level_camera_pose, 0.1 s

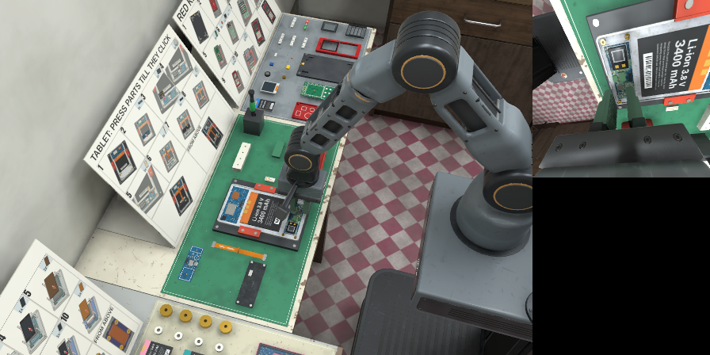R 65 1077 743, 0 100 0, -96 0 28, 18. Base. Camera 1121, -1 80 60, 100 1 0
R516769436500600500404500528018 B500500500

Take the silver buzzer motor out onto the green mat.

R516772436
